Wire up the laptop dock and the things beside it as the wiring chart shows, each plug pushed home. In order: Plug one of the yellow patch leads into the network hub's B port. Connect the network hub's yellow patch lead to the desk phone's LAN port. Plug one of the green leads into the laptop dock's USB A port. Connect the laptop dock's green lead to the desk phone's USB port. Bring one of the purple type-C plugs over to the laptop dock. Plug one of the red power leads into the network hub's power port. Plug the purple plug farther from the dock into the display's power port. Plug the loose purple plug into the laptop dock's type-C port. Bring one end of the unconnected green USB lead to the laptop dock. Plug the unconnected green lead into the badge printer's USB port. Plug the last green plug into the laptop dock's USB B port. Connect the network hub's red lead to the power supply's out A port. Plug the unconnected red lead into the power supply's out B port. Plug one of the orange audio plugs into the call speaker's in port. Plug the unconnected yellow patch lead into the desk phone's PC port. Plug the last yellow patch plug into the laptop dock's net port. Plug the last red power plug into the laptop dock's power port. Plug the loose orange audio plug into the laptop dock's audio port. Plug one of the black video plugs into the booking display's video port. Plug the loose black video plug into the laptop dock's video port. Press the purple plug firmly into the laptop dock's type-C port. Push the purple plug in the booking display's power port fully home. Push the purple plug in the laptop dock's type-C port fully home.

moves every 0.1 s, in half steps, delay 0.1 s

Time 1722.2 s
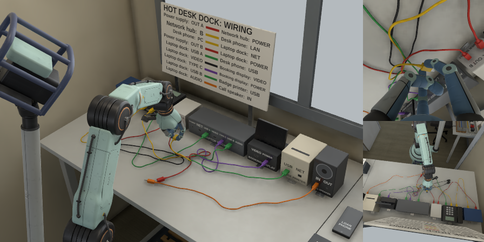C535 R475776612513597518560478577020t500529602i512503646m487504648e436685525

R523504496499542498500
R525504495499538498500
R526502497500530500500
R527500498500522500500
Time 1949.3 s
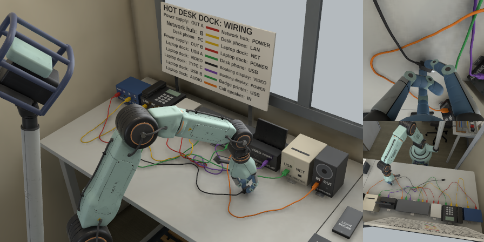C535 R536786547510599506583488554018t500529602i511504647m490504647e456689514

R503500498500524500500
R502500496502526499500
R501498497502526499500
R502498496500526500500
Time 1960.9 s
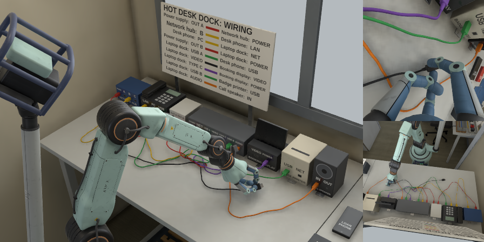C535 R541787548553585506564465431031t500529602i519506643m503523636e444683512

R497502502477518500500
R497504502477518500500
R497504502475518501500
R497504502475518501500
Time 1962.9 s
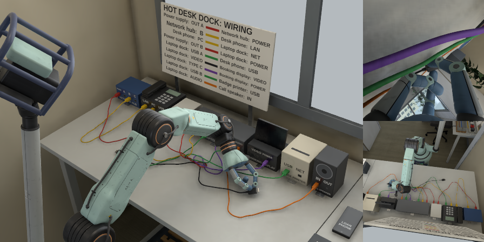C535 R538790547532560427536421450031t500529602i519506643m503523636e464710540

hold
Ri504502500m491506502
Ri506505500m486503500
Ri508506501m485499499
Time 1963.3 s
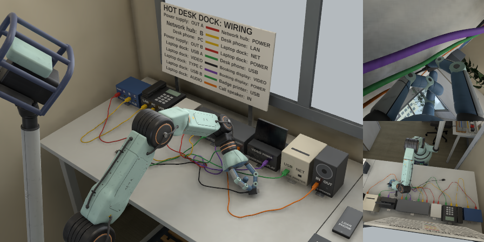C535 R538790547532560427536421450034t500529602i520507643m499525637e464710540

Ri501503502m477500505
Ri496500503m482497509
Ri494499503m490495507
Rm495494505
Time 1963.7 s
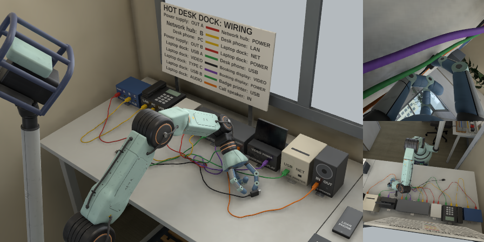C535 R538790547532560427536421450042t500529602i522511645m475523643e464710540

hold
Ri498500500m499497502
Rm500498501
Ri499500500
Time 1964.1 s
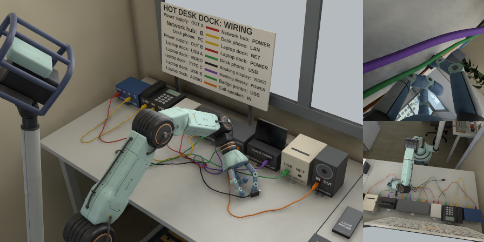C535 R538790547532560427536421450039t500529602i519511647m472517646e464710540

hold
R500498500
R498490501
R499480503
R499474503
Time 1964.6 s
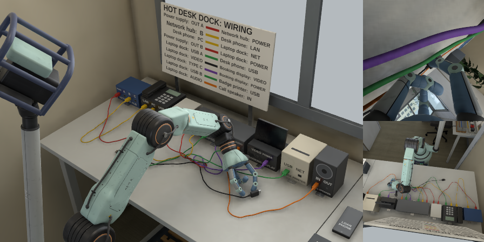C535 R538789547532560427536421450038t500529602i518511647m473516647e463710539

R499472503
R499470503
R498470504
R498470504
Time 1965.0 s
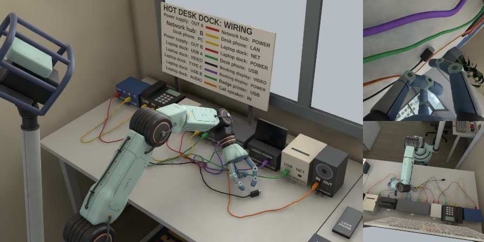C535 R538783548532560427536421450038t500528602i518511647m473516647e462708538

R498470504501498502500
R499470503499496503500
R498472501499494503500
R497472502499492503500
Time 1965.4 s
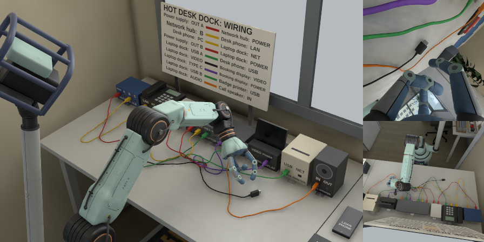C535 R537776549532561428538421451038t500529602i518511647m473516647e460705537

R497472502499490505500
R497476502499490505500
R497476502499488505500
R497476502498484508500
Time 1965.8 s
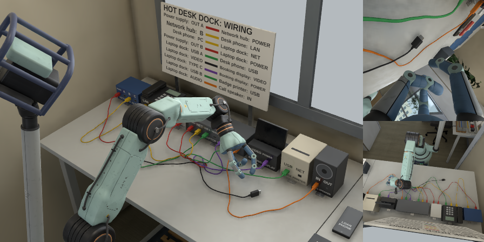C535 R536770549535562430544423454038t500528602i518511647m473516647e458702535

R496478500499482510500
R496482500499482510500
R496482500499480510500
R496484500497478511500
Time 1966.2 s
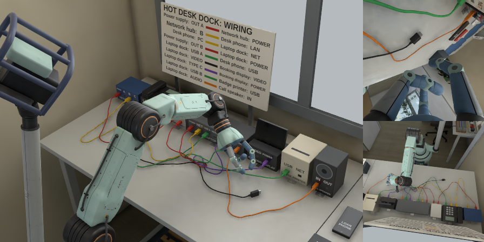C535 R536766549540564434554426461038t500529602i518511647m473516647e454697532

R495484499498476513500
R495488499499474514500
R494490497499472514500
R495492496499472514500
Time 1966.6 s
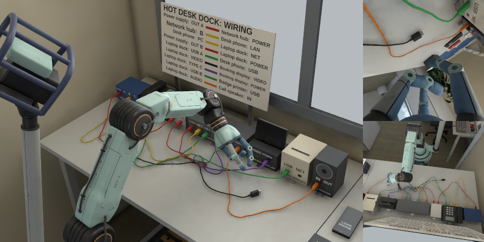C535 R535763549545567441567431474038t500529602i518511647m473516647e450692527

R495494496497470515500
R498496497497468515500
R497496495498468517500
R496498493498466517500
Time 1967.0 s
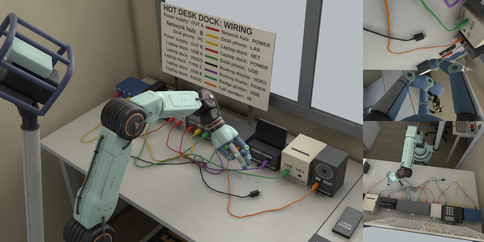C535 R534761549550571451579439492038t500529602i518511647m473516647e445687522

R496500493497464518500
R499502494497464518500
R500504493498464520500
R498506492498464520500
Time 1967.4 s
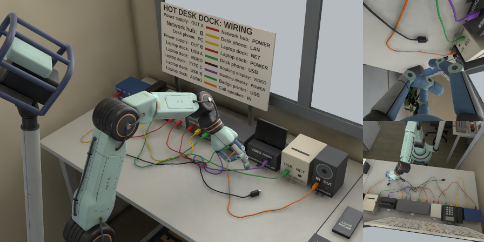C535 R533762548551578463586451515038t500529602i518511647m473516647e441683516

R499508491498464520500
R499508491498462520500
R502510492498462520500
R502510492498462517500
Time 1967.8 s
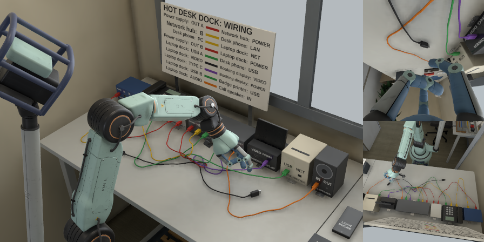C535 R533764546547585476584464541038t500528602i518511647m473516647e439681512

R502512492497462518500
R502512492498462520500
R505514493498464520500
R504514491497464518500
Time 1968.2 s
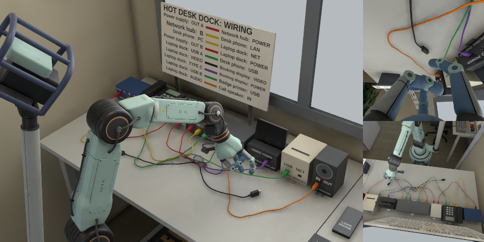C535 R533766545540591487573476564038t500529602i518511647m473516647e439681510

R504516491497466518500
R505516493498466517500
R506516494497466515500
R506516494497468515500
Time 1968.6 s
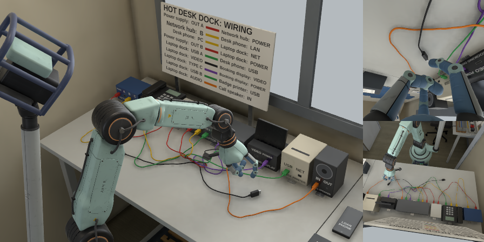C535 R534770544530595495556486581038t500528602i518511647m473516647e442682510

R504516495497470515500
R506518494497472515500
R504516495497474515500
R504516495498474513500
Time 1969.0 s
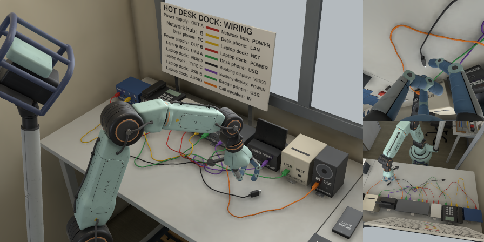C535 R535773543519598499537494593038t500529602i518511647m473516647e447684511

R505516497498476513500
R504516495498478513500
R505516497499478510500
R505514497498480508500
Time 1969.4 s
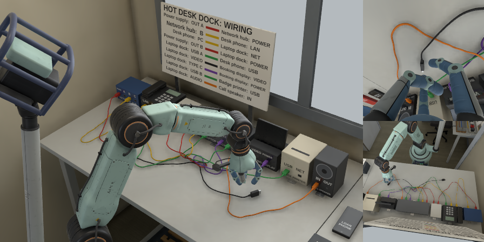C535 R535777542509600501519498598038t500529602i518511647m473516647e453687513

R503514498498482508500
R503514498499484510500
R503510498500486507500
R503508498500492504500
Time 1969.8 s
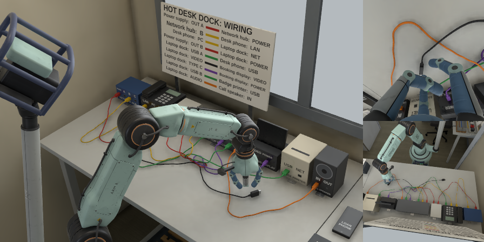C535 R536780541502600500505500600038t500529602i518511647m473516647e457690514

R500502500
hold
hold
Rt500496511m509495500
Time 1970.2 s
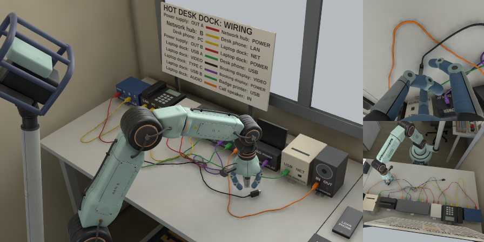C535 R536781541500600501502499600038t500529602i518511647m473516647e459691514

Rt500482531m509494500
Rt500470536
Rt500472524
Rt500473513
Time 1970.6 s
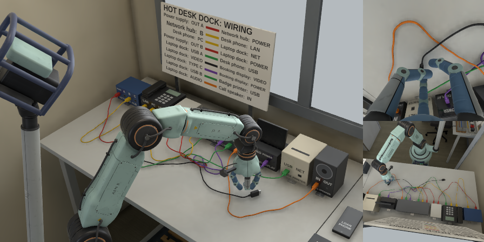C535 R536781541500600501502499600017t500506636i518511647m481511647e459691514

Rt500474508
Rt500473506
hold
hold
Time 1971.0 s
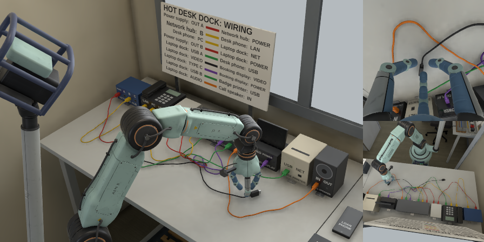C535 R536781541500600501502499600030t500473647i518511647m482510647e459691514

hold
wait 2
R497504502
R491506505
R489508509497500499500
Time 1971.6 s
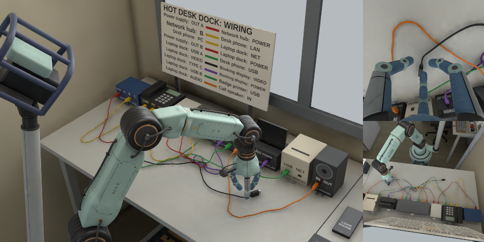C535 R536781541500600501502499600034t500468647i518511647m482510647e459691514

R489512509
R492516507
R497516502
R498518501
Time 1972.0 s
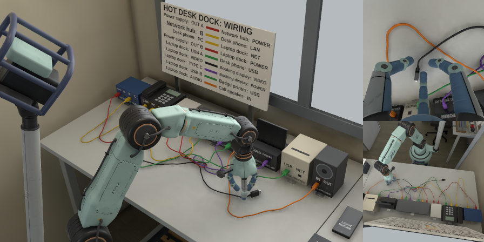C535 R534784543500600499502501600034t500468647i518511647m482510647e458691515

R500520500
R502518499
R502514496
R501508497
